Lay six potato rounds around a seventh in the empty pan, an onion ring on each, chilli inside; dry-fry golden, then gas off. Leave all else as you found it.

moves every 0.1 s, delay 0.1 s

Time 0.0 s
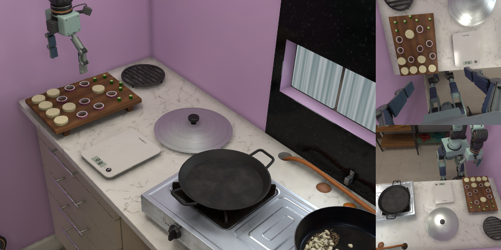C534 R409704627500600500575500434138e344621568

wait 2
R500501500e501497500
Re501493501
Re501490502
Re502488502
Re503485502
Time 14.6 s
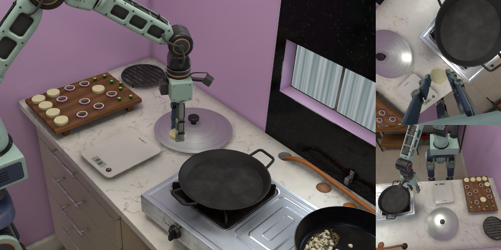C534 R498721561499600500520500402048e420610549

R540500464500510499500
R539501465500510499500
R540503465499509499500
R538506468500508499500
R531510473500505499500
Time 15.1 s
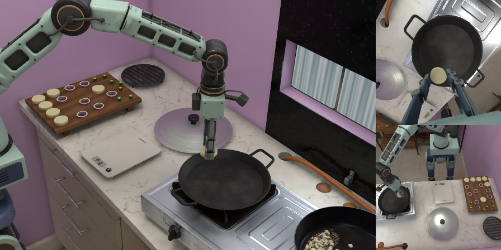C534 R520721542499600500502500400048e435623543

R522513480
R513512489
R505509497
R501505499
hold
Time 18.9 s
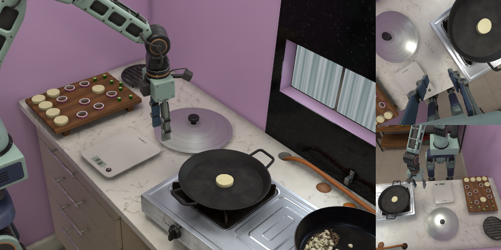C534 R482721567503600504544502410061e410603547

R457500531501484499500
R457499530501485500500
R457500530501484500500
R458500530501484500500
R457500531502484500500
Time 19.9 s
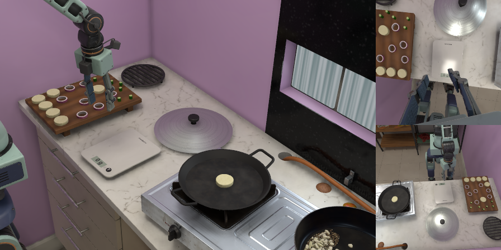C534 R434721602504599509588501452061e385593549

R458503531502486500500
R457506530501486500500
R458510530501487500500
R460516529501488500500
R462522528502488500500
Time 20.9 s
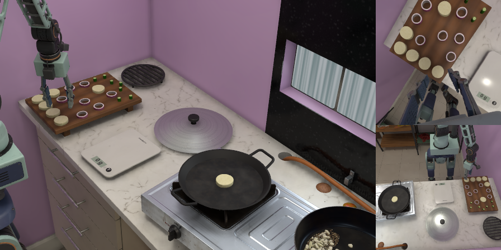C534 R396742630501599513600500493061e388600569

R499512500
R501505500
hold
R500500500
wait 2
R500508499
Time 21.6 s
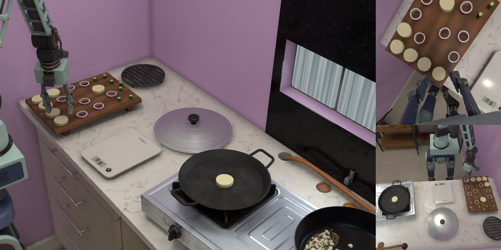C534 R395747630501599514600500494061e389602575

R500516499500499500500
R500518500500498500500
R500516500
R500512500
R500507500
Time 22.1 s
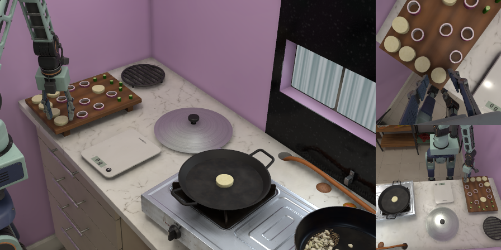C534 R395754630500599514600500496061e391606581

hold
hold
R500500500500500500487
hold
hold
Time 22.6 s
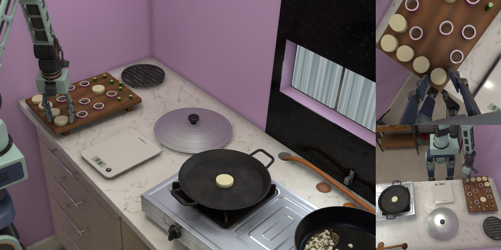C534 R395756630501599514600500495058e391607582

hold
hold
hold
R500491499
R500482499
R500480500
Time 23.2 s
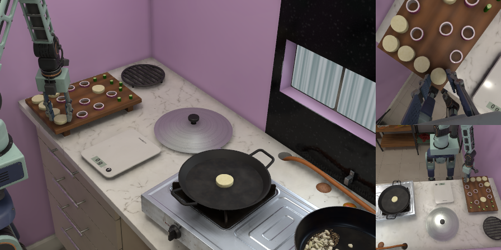C534 R395753630501599514600500495048e391606581

R500483500
R500491501
hold
R500500500
hold
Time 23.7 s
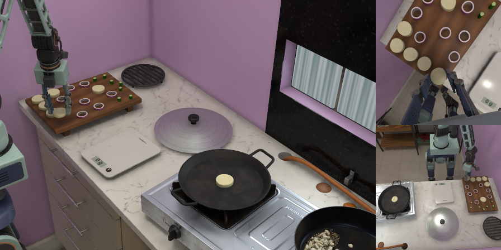C534 R395747630501599514600500495048e390603575

R500498499
R501489499500502500500
R504477498500504500500
R511465494500506500500
R518461489500508500500
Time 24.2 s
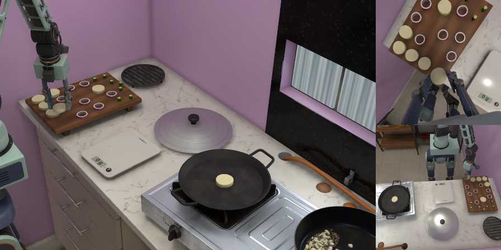C534 R397740629501599514600500491048e388600570

R528464483500510500500
R535470478499511500500
R541478474499512500500
R544484472500513500500
R545490471500513500500
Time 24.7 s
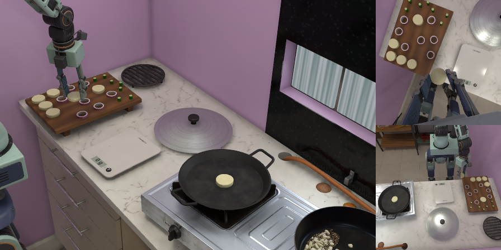C534 R415723617504599514596500471048e381593553

R547493471499513500500
R547497471499514500500
R547499471500515499500
R547500470500515499500
R547499470499515499500
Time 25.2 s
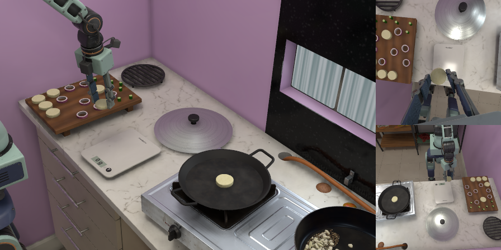C534 R440721601507599513585501447048e384593549

R546500471499515499500
R545500472500515499500
R546500471500515500500
R547500470499515500500
R547500471499515499500
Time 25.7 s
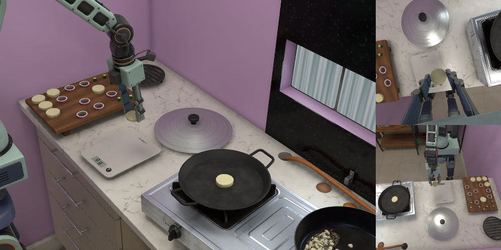C534 R465720584510599510566501425048e395596548

R547500471500515499500e525510495
R547500470500515499500
R546500470500515499500
R546500471500515499500
R545500471500514499500
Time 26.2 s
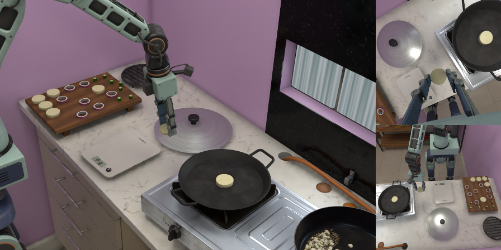C534 R491720568512599506542501409048e409602546

R547500470500514499500
R546500471500513500500
R546500472500513500500
R547500471499513499500
R547500470499512499500
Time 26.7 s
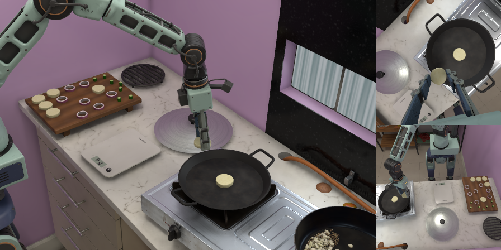C534 R516720552512599503518501402048e426614544

R547501470500511499500
R546504471500510498500
R544507471500509498500
R536511478500506499500
R526515484
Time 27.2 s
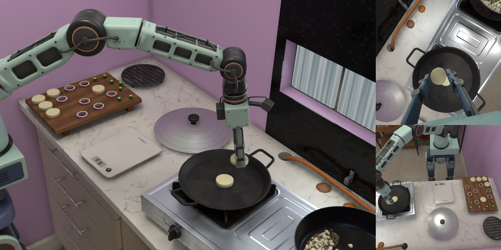C534 R541723535513599500499500400048e443634540

R515513492
R506509497
R501504500
hold
hold
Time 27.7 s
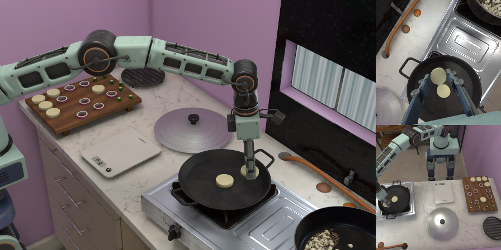C534 R546728532514599500498500400048e450646537

hold
hold
R501509501
R501517501
R501521501
R500518500
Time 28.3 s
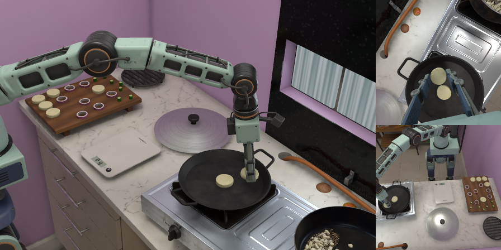C534 R546732532514599499498500400048e450648537

R499513500
R500507500500500500507
R500503500
R500501500
hold
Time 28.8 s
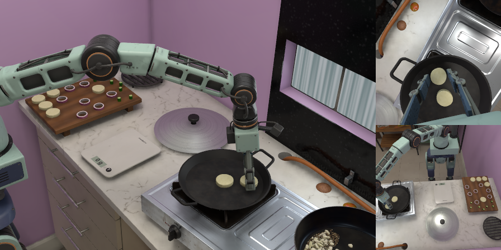C534 R546738533514599499498500400055e451650538

hold
hold
R500490500
R498480502
R490472507
R481469513500499500506
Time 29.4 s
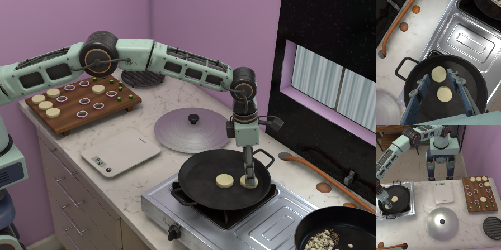C534 R545733533514599500498500400055e450647538

R470472521500496500500
R461480527500493500500
R457487531500491501500
R456493531499490501500
R455497532499489501500
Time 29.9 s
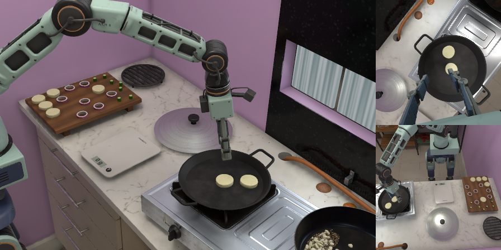C534 R526721547515599501509500400061e435624543

R455499532500488502500
R455500531500488502500
R455501531499488502500
R454500532499487501500
R456500531500487501500
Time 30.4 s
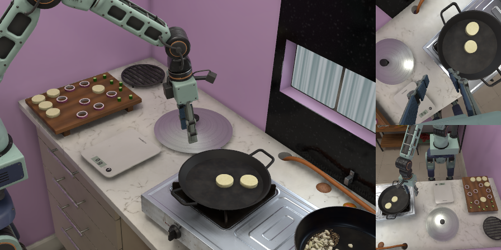C534 R502721565513599503531498405061e419609548

R455500531500487502500
R455500531499487502500
R456500532499487501500
R455500532500486501500
R454500531500485501500
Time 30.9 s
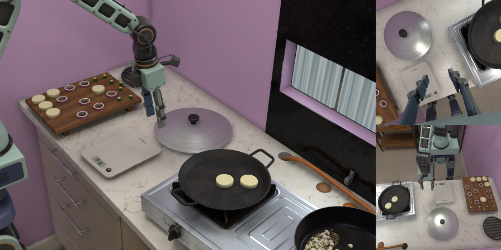C534 R477721582511599505555498416061e405601551

R456500530500486501500
R456500531499486502500
R455500532499486502500
R455500532500486501500
R455500532500485501500
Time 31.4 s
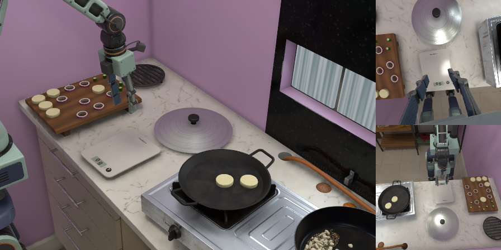C534 R452720600508599506575498434061e393596552

R456500531500485501500
R455501531500486501500
R456500531500487501500
R456500531499487501500
R456500531499487501500
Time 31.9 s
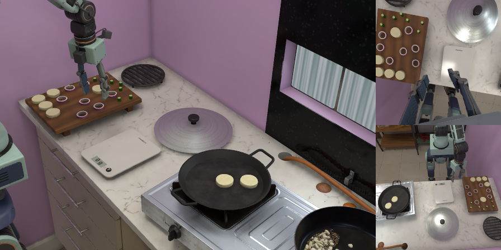C534 R427721618506600507590498457061e386595555

R456500531500487502500
R455502531500487502500
R456504531500488501500
R456506532500488501500
R456510531500489501500
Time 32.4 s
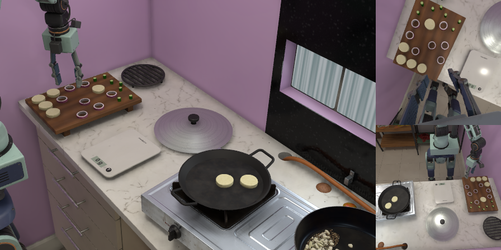C534 R403722635503600507598499480061e384596563

R458516530501490501500
R460521528501490501500
R465530524500490501500
R472536520500492501500
R482536513501495501500
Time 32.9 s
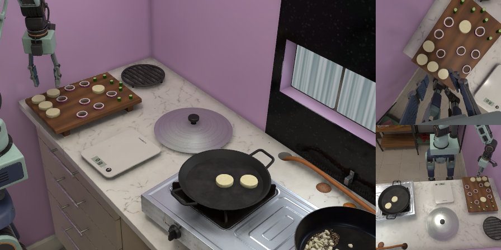C534 R381734650500600506600500500061e385604579

R491532506501498500500e504516522
R497521502
R499512501
R500506500
hold
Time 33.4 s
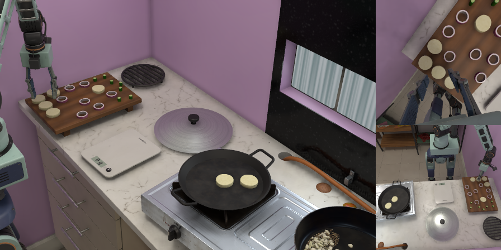C534 R377747653500600507600500502061e386611591

hold
hold
hold
R500507499500501500500
R500515499
R500518499500501500500
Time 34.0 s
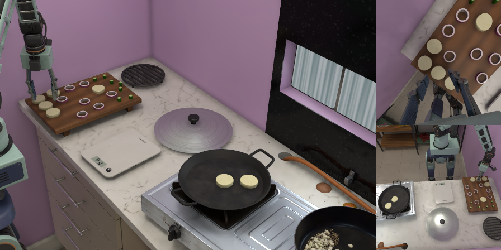C534 R377749653500600507600500501061e386612591

R500517500
R499512500500501500500
R500507500
hold
hold
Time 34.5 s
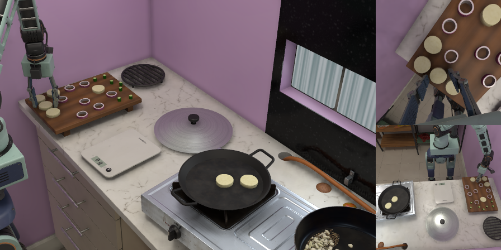C534 R377756653500600507600500500061e386616596

R500500500500500500486
hold
hold
hold
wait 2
R500491500
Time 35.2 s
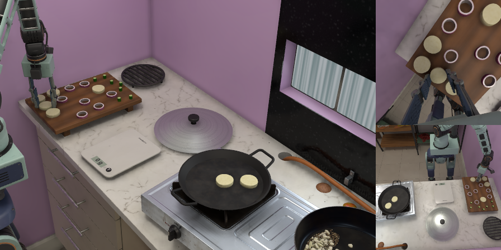C534 R377756653500600507600500500047e386616596

R500482500
R500480500
R500483500
R500490500
hold
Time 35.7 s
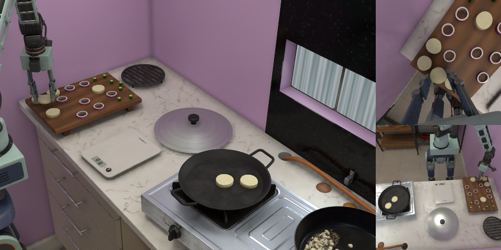C534 R377748653500600507600500500047e386612591

hold
R501488499500501500500
R503475498500502500500
R510465493500504500500
R518461488500505500500
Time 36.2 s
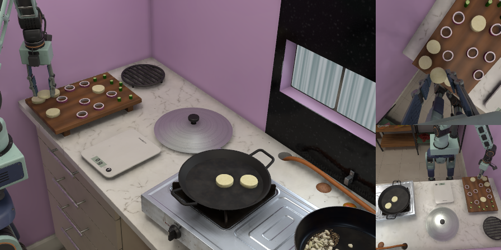C534 R378742652500600507600500499047e385609587

R528464482500506500500
R536470477500507500500
R542478474499508500500
R544484472499508500500
R545490471499508500500
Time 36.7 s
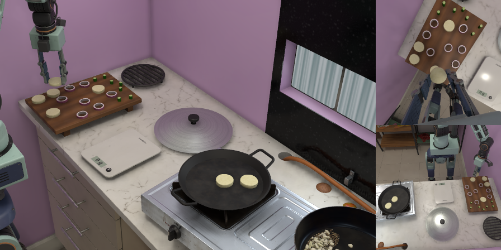C534 R394724642501600507599500486047e385599569

R546493471500508500500
R546496470500508500500
R546498471500509500500
R547500471499509499500
R546501471499509499500
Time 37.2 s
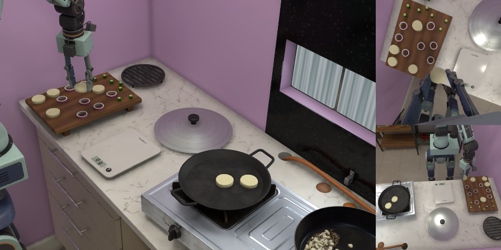C534 R420720625501600508596501471047e387596558

R546500470499509500500
R547500470500510500500
R546500470500510499500
R545500471499509499500
R546500471499509499500
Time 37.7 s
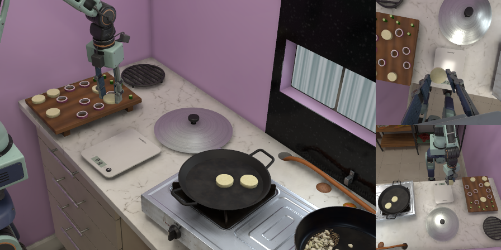C534 R445721608503600507589501454047e394597554

R547500470500510500500
R547500470500510500500
R546500470500509499500
R545500471500509499500
R545500471500509499500
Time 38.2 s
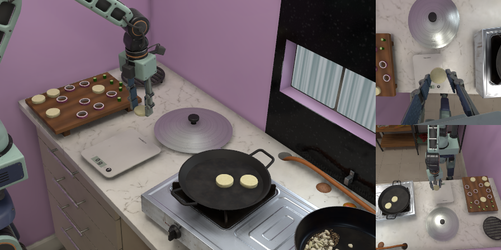C534 R471721592504600506579501439047e405601552

R547500470500509499500
R547500470500509500500
R547500471500509499500
R547500471500508499500
R545500470500508499500
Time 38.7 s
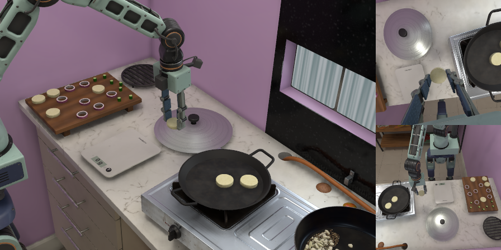C534 R496721575505600505567501426047e419609549

R546500470500508499500
R546500471499507499500
R546501470499507499500
R546504471500506499500
R544508471500506499500
